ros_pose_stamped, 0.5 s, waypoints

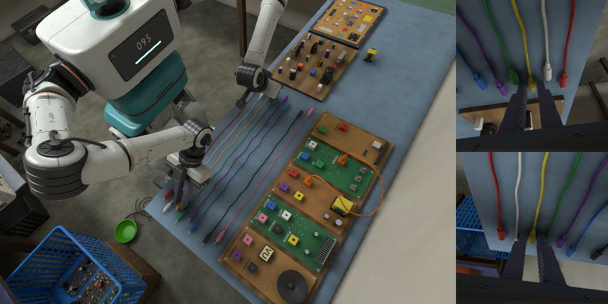R 383 -251 20, -1 -57 -82, 100 -2 0, 18. L 396 272 21, 1 57 -82, -100 2 0, 18. Base. Camera 681 -287 745, -34 32 -89, 81 58 -10
right_pose: {position: {x: 0.3832, y: -0.2506, z: 0.0201}, orientation: {x: 0.682, y: 0.667, z: -0.215, w: 0.209}}
right_gripper: {position: 0.0183}
left_pose: {position: {x: 0.3963, y: 0.2718, z: 0.0206}, orientation: {x: -0.668, y: 0.681, z: 0.212, w: 0.212}}
left_gripper: {position: 0.0182}
base: {forward: 0.0000, left: 0.0000, turn_left: 0.000}

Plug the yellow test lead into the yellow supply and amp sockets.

right_pose: {position: {x: 0.3833, y: -0.2510, z: 0.0158}, orientation: {x: 0.683, y: 0.667, z: -0.213, w: 0.207}}
right_gripper: {position: 0.0003}
left_pose: {position: {x: 0.3952, y: 0.2714, z: 0.0167}, orientation: {x: -0.668, y: 0.681, z: 0.210, w: 0.212}}
left_gripper: {position: 0.0002}
base: {forward: -0.0003, left: 0.0000, turn_left: 0.000}
